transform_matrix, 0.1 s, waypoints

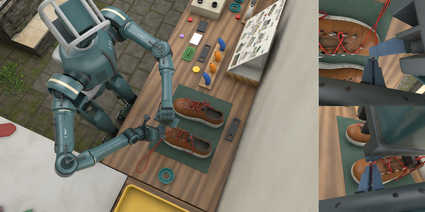R 466 -111 121, 45 65 -61, 84 -9 53, 5. L 470 -79 130, -10 18 -98, -100 -1 10, 2. Base. Camera 676 -530 1392, -20 38 -90, 90 43 -2
right matrix: -0.291 0.844 0.451 0.466 0.756 -0.087 0.649 -0.111 0.587 0.530 -0.612 0.121; gripper: 0.005
left matrix: -0.012 -0.995 -0.098 0.470 -0.984 -0.006 0.177 -0.079 -0.177 0.099 -0.979 0.130; gripper: 0.002
base: 0.000 0.000 0.000

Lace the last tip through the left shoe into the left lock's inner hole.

right matrix: -0.291 0.844 0.451 0.465 0.756 -0.086 0.649 -0.110 0.587 0.530 -0.612 0.122; gripper: 0.000
left matrix: -0.011 -0.995 -0.098 0.471 -0.984 -0.007 0.177 -0.079 -0.177 0.099 -0.979 0.131; gripper: 0.000
